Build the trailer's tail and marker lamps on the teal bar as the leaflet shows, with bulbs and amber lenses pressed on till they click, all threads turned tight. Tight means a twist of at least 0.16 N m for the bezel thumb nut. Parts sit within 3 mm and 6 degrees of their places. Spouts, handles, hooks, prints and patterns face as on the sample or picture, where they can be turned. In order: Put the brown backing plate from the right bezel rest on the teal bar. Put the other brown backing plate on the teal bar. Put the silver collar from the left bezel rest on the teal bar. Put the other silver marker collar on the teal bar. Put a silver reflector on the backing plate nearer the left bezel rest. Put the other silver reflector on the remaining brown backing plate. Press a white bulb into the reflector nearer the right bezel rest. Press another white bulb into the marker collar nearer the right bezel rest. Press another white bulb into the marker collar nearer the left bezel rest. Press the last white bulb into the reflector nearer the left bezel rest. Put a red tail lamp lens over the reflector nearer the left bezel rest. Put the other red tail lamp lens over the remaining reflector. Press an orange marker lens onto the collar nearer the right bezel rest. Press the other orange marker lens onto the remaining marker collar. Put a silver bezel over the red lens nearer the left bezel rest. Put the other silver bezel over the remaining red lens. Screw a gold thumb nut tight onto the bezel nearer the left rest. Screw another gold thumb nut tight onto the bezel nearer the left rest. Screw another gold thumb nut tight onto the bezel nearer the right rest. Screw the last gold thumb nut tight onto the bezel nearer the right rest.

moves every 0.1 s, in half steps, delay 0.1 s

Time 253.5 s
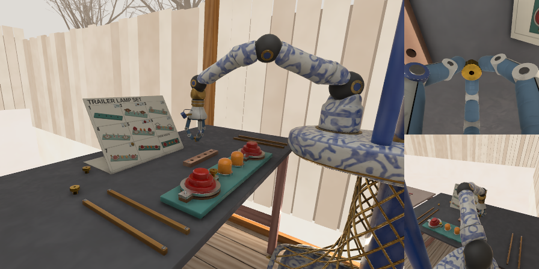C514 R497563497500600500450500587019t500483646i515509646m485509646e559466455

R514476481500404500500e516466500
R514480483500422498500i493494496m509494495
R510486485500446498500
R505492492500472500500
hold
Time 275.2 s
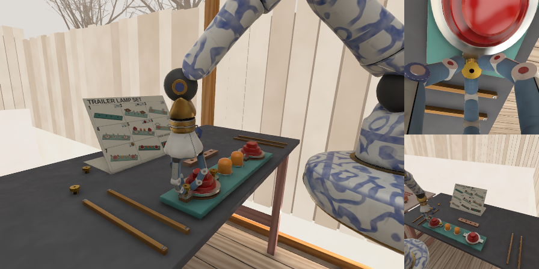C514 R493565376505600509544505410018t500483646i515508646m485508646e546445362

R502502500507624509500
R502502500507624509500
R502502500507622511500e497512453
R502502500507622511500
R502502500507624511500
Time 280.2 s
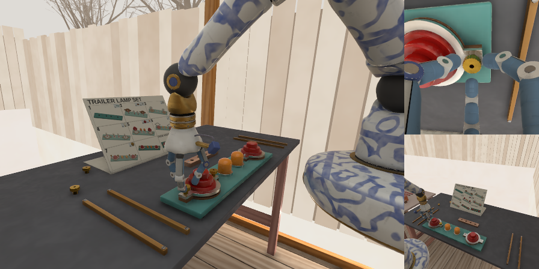C514 R492562376506599509417510445031t500477646i521511646m480512646e547447349

R500498500493378489500
R500498500493378489500e502490536
R500500500493380489500
R500500500493380489500
R500500500493378491500
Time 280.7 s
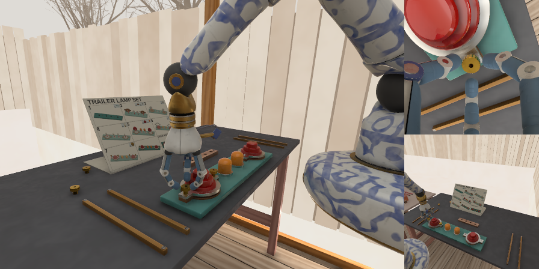C514 R492562376506599509513508401031t500477646i521511646m480512646e547444360

R502506500493378491500e500498536
R502512502493380489500t500502500i498499500m502499500
R502514502495378489500t500507500i493497500m506496500
R502514502495386491500t500502500i499500500m501499500
R502508500494428495500t500504499i494497498m506497498
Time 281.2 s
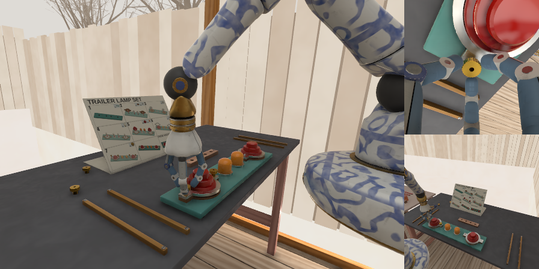C514 R493565377506599509594498466023t500481646i517510646m483510646e546445370

R500504498498474498500t500507497i491494495m510495495
R500500500t500508497i490494495m511494495
R500498500500500500500t500505498i493496497m507496497
hold
hold
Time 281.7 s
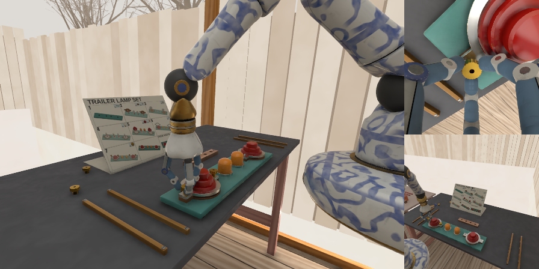C514 R493565376506599509598496478020t500482646i515509645m485508645e546445371

Rt500505497
hold
Rt500506497i492495496m508496496
hold
hold
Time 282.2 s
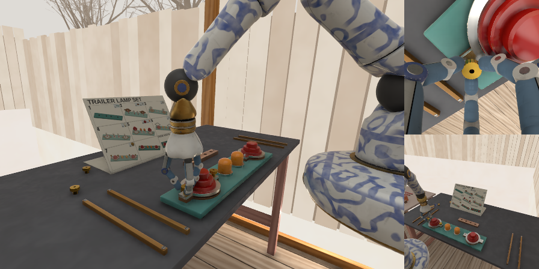C514 R493565376506599509597496478019t500482645i515509645m485508645e546445371

Ri491495496
R500500500500506500500t500508496i489494494m511494494
R500500500502544504500t500514493i482489489m518490489
R500498500505588507500t500518491i478487485m522488486
R500498500507612509500t500518491i477487484m523487485
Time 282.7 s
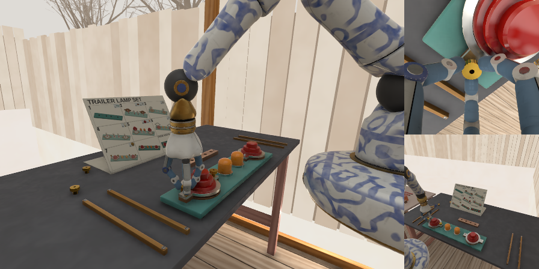C514 R493566376506599508586499449018t500483645i515508645m486508645e546445369

R500498500507618511500t500519490i475486483m524487484
R502498502507618511500
R502498502505618509500e498504458
R502498500507618509500
R502498500507618509500
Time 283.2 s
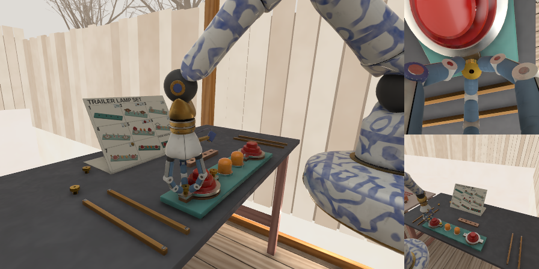C514 R492566376506599508495509400017t500483645i515508645m486507645e546446358

R502498500507618511500
R502498500507618511500
R502498500507618509500e499512454
R502500500507616509500
R502500500507618509500
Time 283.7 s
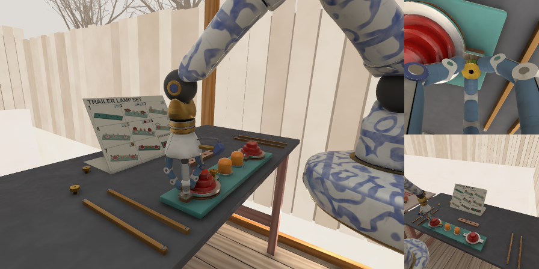C514 R492566376506599508410509457017t500483645i514508644m485507645e545449348

R502500500507618511500
R502500500509618511500
R502500500509618509500e501524454
R502500500507618509500
R502500500507618511500e498528458
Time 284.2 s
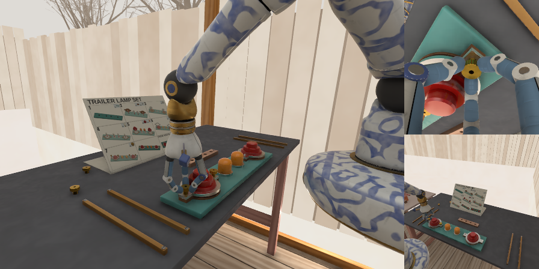C514 R493566376506599508420500560017t500483645i514508644m485508645e545454338

R502500500507618511500t500518491i478488487m523488485
R502500500507618509500t500513494i484492492m517491490
R500500500507618509500i483492491e500532464
R500500502507616509500t500513493i479495489m515485488
R502500502507594509500t500515492i476497488m516480486
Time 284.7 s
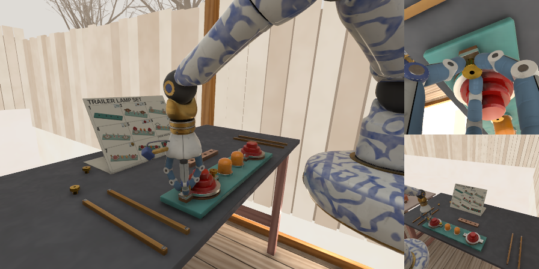C514 R493566376506599508514491599018t500484645i517501644m491515645e545461329

R502500502505568507500t500517490i473500486m516476483
R502498502504556504500t500519489i471502486m514473483e500518482
R504498500498482498500i472505488m513470483
Rt501518490i474508489m512468482
R506498499t501518490i475509489m513467481
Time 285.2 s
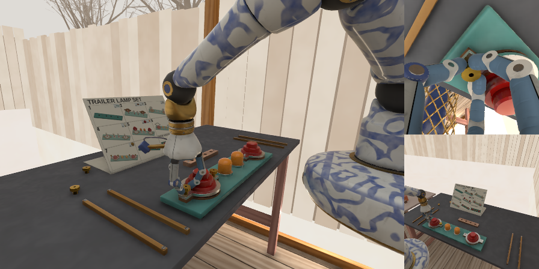C514 R492566376505600508532491594015t500484644i513498642m490515645e544463328

Rt501518490i475509489m514467481
Rt501518490i475510489m515466480
R510498499500506498500
R512496499502520500500t501518490i475512489m515465479
R514496497504532500500
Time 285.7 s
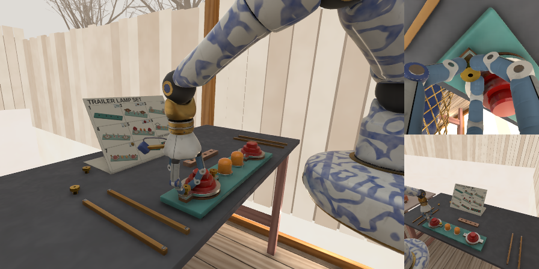C514 R492566377505600508538490592015t500484644i513500643m489515645e545463327

R514496497504538500500
R510498497502534502500t501520489
R500498500500488500500t501520488m512466480
Rt501521489i488494493
Rt501521489i491479490m511470484
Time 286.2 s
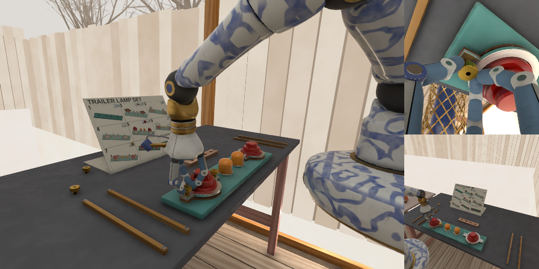C514 R493566377505599509545490589017t500481645i499515639m489512645e545463327

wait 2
R500500500t501523488m512473483
hold
R500500498t501524488m512474484
Rt501524487
R500500500500500500500t501524487
Rt501524487
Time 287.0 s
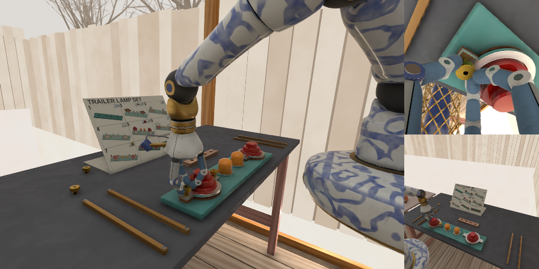C514 R492565377505599509545490589015t500479646i499511639m489509645e545463327

Rt501524487m511474484
Rt502525487i493485491
Rt501519491i493492493m511482488
Rt500507497i498496498m504494497
Rt500499500i501500500m499500500
Rt500499500i502500500m498500500
Rt500499500i502500500m497500500
Rt500498500i502501501m498500500
Rt500498500i502501501m498500500
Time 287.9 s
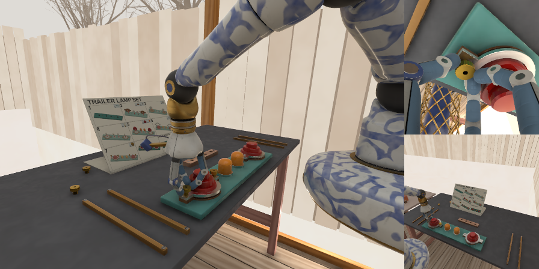C514 R492565377505599509545490589021t500475646i502512640m486511645e545463327

Rt500498500m498500500
Rt500500499
Rt500502500
Ri508501503m497501500
Ri513501505m495501501
Rm496501501
R500496500t500499500i508501502m496502501
R500480498m498501500
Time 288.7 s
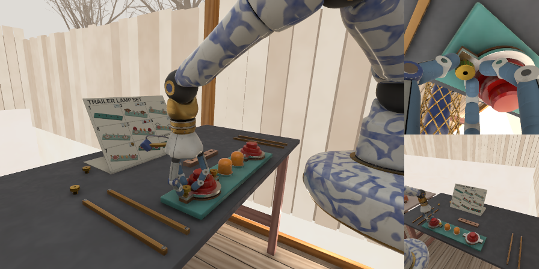C514 R492565377505599509545490589029t500475646i514513644m480512646e545463327

R498460498t500499500
R498442504i503500501m499500500
R492436515498500500500i504500501
R482456540496500500500i505500501m499500500
R469480567494500501500i504500501
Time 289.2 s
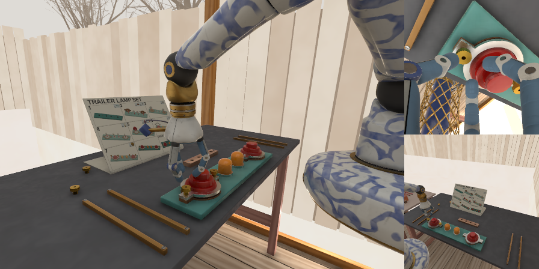C514 R491553379505600508545491589033t500474647i519513645m479513646e547457330

R455496592494500503500m499500500e453522574
R449502606491500505500e449532587
R454516598491500505500
R464528581493500505500
R477536554495500506500
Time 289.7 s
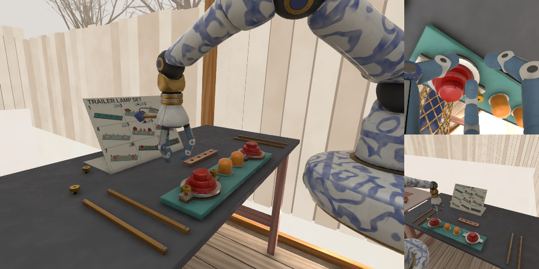C514 R480554403503600501545498589036t500474647i522513646m478513646e535465352

R485536531
R493522513
R497508506
hold
hold
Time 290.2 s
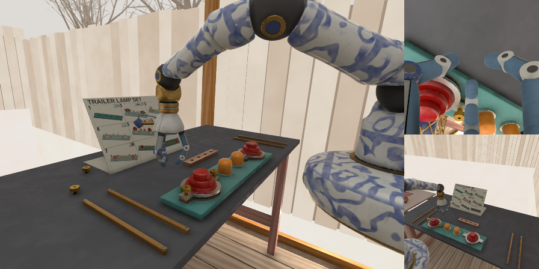C514 R477560409501600500545500589036t500474647i522513646m478513646e532469356

hold
B504505500
B511514500
B519524500
B526532500
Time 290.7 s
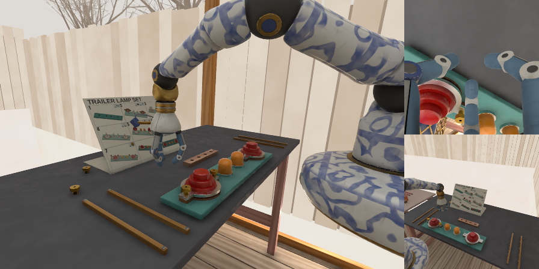C514 R471560407500600500545500589036t500474647i522513646m478513646e526468354

B532539500
B536545500
B539549501
R500500498 B541551501
B541551500
